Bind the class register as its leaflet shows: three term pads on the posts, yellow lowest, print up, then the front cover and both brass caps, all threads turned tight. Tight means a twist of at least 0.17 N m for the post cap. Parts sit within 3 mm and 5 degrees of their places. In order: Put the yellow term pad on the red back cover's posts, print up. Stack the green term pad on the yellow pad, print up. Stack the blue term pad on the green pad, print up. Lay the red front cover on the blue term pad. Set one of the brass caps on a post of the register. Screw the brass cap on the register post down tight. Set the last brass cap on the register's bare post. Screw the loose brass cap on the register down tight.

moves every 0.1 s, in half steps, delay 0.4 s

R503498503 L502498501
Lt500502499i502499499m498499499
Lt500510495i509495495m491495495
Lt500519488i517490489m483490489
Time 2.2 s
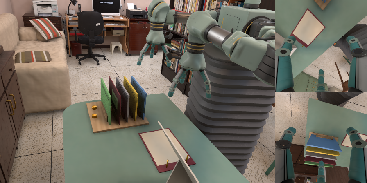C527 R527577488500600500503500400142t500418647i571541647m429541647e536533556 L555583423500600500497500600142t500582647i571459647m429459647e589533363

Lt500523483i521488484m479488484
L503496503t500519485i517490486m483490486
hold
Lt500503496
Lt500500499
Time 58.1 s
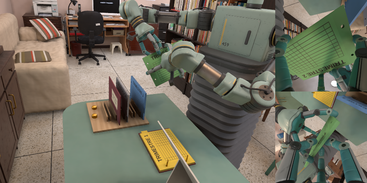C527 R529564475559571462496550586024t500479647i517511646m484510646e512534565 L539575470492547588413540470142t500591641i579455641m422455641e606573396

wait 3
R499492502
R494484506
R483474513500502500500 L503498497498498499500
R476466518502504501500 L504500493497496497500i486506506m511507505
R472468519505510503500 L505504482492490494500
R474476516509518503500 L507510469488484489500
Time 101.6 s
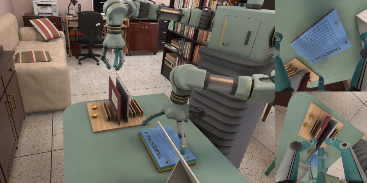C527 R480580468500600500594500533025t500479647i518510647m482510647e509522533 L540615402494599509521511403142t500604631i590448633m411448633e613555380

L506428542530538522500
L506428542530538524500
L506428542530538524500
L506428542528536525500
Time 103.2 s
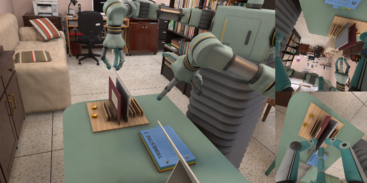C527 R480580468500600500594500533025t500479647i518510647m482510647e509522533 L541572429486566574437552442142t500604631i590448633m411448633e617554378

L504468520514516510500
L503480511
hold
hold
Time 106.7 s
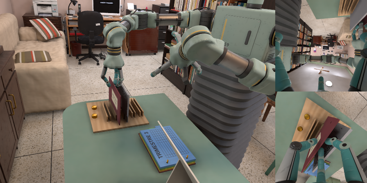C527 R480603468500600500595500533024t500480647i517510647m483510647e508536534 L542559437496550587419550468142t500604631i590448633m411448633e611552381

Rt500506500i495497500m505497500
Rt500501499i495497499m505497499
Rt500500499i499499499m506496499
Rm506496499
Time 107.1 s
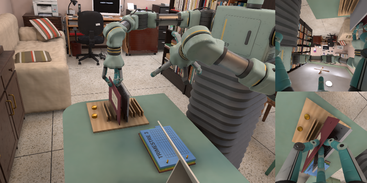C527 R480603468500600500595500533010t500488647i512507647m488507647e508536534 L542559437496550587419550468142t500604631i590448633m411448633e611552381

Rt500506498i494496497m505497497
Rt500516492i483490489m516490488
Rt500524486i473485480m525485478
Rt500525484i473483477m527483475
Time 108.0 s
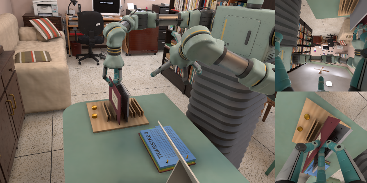C527 R480603468500600500595500533000t500490646i505504645m495504646e508536534 L542559437496550587419550468142t500604631i590448633m411448633e611552381

R504482499
R504466499
R504448501
R502422501
R502398501
R504376501
R504362501
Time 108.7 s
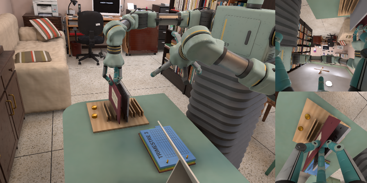C527 R480600468500600500594501533000t500490646i505504645m495504646e508534534 L542559437496550587419550468142t500604631i590448633m411448633e611552381

R509360502498498499500
R511366503498494499500m525483478
R522384504493486496500
R531404505488478495500
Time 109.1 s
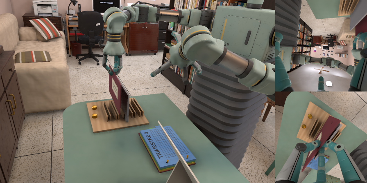C527 R480583468499600499595501533000t500490646i505504645m495504646e508524534 L542559437496550587419550468142t500604631i590448633m411448633e611552381

R540426509482468495500
R547444511477462494500
R553458511475458493500
R555466510475458493500
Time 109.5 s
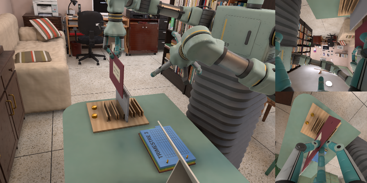C527 R482565469501600496593501538000t500490646i505504645m495504646e510514536 L542559437496550587419550468142t500604631i590448633m411448633e611552381

R555472510474458491500
R555476508474458491500
R555478508472456492500
R555482510473456494500m526484477
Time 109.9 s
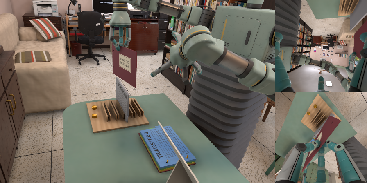C527 R489557470506599485583504556000t500490646i505504645m495504646e510513544 L542559437496550587419550468142t500604631i590448633m411448633e611552381

R555486510473456494500
R555490510475456493500
R555494510474456491500
R555498508474456491500
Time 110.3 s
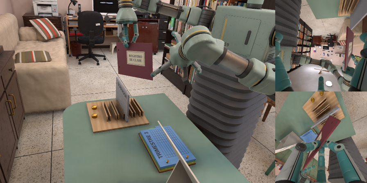C527 R497554471514595474568510572000t500490646i505504645m495504646e510516551 L542559437496550587419550468142t500604631i590448633m411448633e611552381

R555502508474458491500 L504500507
R555506508474458491500 L503504518
R555508508472458492500 L504512541
R555512508472456492500 L504520561
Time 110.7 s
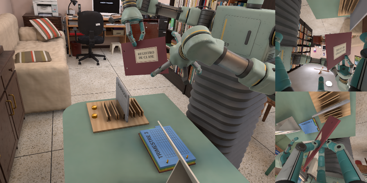C527 R506554472525591466550518585000t500490646i505504645m495504646e511520557 L542559437496550587419550468142t500604631i590448633m411448633e611552381

R553516509472456492500 L505526578e482544531
R555520508475456493500 L504526582
R555524508475458493500 L503522570
R554528507475458493500 L502514549
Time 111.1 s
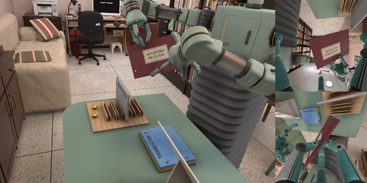C527 R514555473537584461531528591000t500490646i505504645m495504646e512525561 L542561442496550587419550468142t500604631i590448633m411448633e610555382

R550528506475460493500 L504508528
R545526505479464492500 L504502513
R535520504484472495500
R526514503488482495500
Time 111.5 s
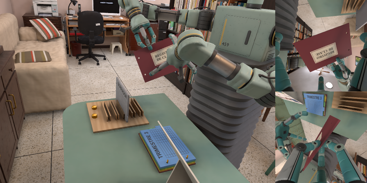C527 R522559474549577460511540591000t500490646i505504645m495504646e512530564 L542565453496550587419550468142t500604631i590448633m411448633e608561387

R515506502493490498500
hold
R506498500
hold
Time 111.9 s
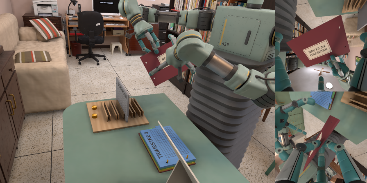C527 R528562475558572461498549587000t500490646i505504645m495504646e512534564 L542566455496550587419550468142t500604631i590448633m411448633e608562387

hold
hold
L502500506501500502500
L500506515501500504500
L499516532500500506500
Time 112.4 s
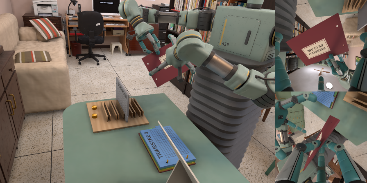C527 R528563475559571462496550586000t500490646i505504645m495504646e512534565 L542566455496550587419550468142t500604631i590448633m411448633e608562387

L497524545501500510500
L495530558501500510500
L494532562503500510500
L495530558
L496524549
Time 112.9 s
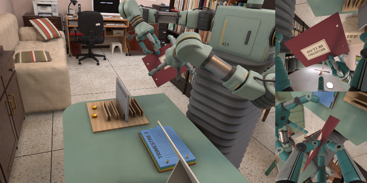C527 R529563475559571462496550586000t500490646i505504645m495504646e512534565 L541568458495549587418548468142t500604631i590448633m411448633e607564389

L498518536
L501510525
hold
hold
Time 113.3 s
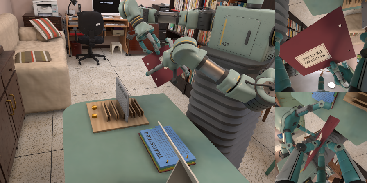C527 R528563475559571462496550586000t500490646i505504645m495504646e512534565 L539573467493548587416545469142t500604631i590448633m411448633e606569394

hold
hold
Lt500496504i496502503m504502503
Lt500488509i489506508m511506508
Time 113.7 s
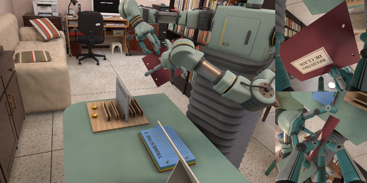C527 R528563475559571462496550586000t500490646i505504645m495504646e512534565 L539574470493548587416545469142t500604631i590448633m411448633e605571395

Lt500488509i489506508
Lt500498501i498501501m502501501
Lt500497501i495503502m504503502
Lt500493503i490506505m509506505
Lt500490505i486508507m513508507
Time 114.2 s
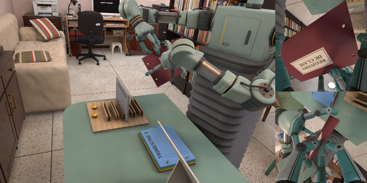C527 R528563475559571462496550587000t500490646i505504645m495505646e512534565 L539574470493548587416545469142t500595638i583452638m418452638e605571395

Lm512506506
L504498501
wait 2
Rt500513493i486491490m514491490
Rt500499500i499500500m501500500
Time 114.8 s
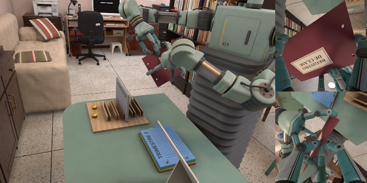C527 R529563475559571462496550587000t500490646i506505645m495505646e512534565 L539574470493548587416545468142t500593639i582453638m419454639e605571395

Rt500498500i501501500m499501500
Rt500497500i502501500m498501500
Rt500497499i503501499m497501499
Rt500493500i507503500m492503500
Rt500493500i510504501m489504500
Ri510504501m488504500
Ri506502501m493502500 Lm512504505
Rt500499500m498501500
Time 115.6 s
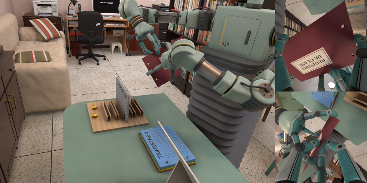C527 R528563475559571462496550586007t500486646i508507645m492507646e512534565 L539575470493548588416545468142t500593639i582453638m419454639e606571395

hold
hold
Rm501499501 Li486505506
hold
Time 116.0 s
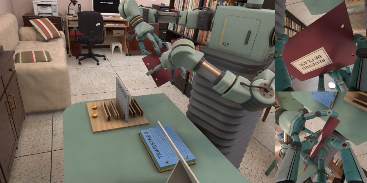C527 R528563475559571461496550586025t500480646i518510646m481511646e512534565 L539575470493548587416545469142t500593639i582454638m420454639e605571395

hold
R502496501
R499490502
R490482509
R481472518 L504498499498498501500
R470464532 L505500494498496499500
R464464546 L507506488494492495500
R463468557 L510512478489486493500
R469476555 L513520467486480488500
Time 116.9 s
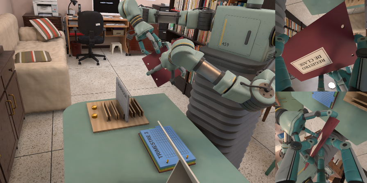C527 R527562476559571461496550586025t500480646i518510647m482510647e513533565 L539575470493548587416545469142t500593639i582453638m420454639e605571395

R479486546 L516526455480472483500t500494503i485506507
R489492533 L515532447477468478500
R495496518 L516536443474464477500
L518538442474464477500
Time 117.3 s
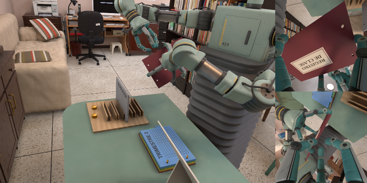C527 R522557483559571461496550586025t500480646i518510647m482510647e514531570 L540576468490551585419545463142t500593639i582453638m420454639e608571393

L517538440474464477500
L516538443472464477500e520486475
L516538443472464477500
L516538443472464475500
